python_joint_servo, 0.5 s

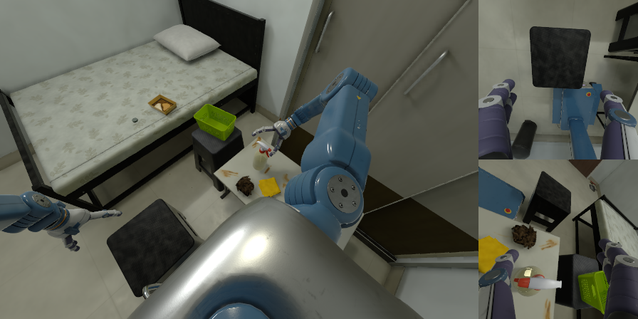R joints 110 73 67 20 -67 -103, 398 -510 804, 33 71 -62, 81 12 57, 125, tips 0 -72 146, 12 70 147, -12 70 147. L joints 125 0 97 0 -27 90, 546 225 855, 0 0 -100, 0 -100 0, 126, tips 0 75 145, 12 -74 147, -12 -74 147. Torso joints 741. Camera 128 -49 1488, 36 -38 -85, -71 -71 1
right.servo_j([1.911, 1.278, 1.175, 0.353, -1.172, -1.794])
right.gripper.move(0.125)
right.move_thumb(0.000, -0.072, 0.146)
right.move_index(0.012, 0.070, 0.147)
right.move_middle(-0.012, 0.070, 0.147)
left.servo_j([2.190, 0.000, 1.702, 0.002, -0.471, 1.569])
left.gripper.move(0.126)
left.move_thumb(0.000, 0.075, 0.145)
left.move_index(0.012, -0.074, 0.147)
left.move_middle(-0.012, -0.074, 0.147)
torso.move(0.741)

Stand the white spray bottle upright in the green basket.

right.servo_j([1.634, 1.264, 1.115, 0.802, -1.328, -1.807])
right.gripper.move(0.087)
right.move_thumb(0.000, -0.055, 0.145)
right.move_index(0.012, 0.047, 0.147)
right.move_middle(-0.012, 0.047, 0.147)
